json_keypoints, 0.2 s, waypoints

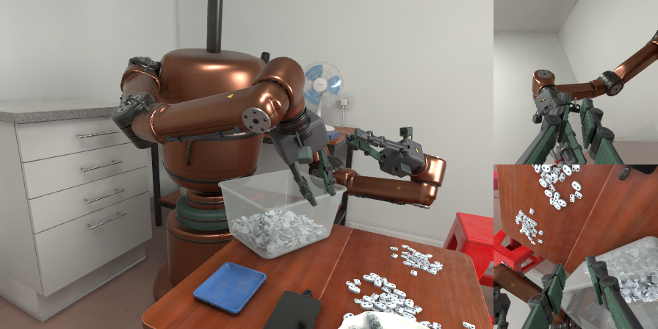R 668 123 798, -22 49 -84, -12 -87 -48, 34. L 597 258 899, 3 -93 37, -77 -25 -58, 17. Camera 1235 -217 1022, -93 28 -25, 28 96 2
{"right": {"points": [694.3, 64.0, 899.2, 671.2, 146.8, 811.2, 664.6, 99.8, 785.3]}, "left": {"points": [594.0, 369.5, 854.9, 583.0, 253.2, 888.1, 611.6, 262.6, 909.7]}}

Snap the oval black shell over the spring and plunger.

{"right": {"points": [715.5, 74.4, 864.3, 716.5, 125.6, 752.5, 690.3, 79.0, 744.0]}, "left": {"points": [593.9, 368.6, 853.8, 586.0, 253.4, 889.8, 609.1, 261.1, 907.1]}}
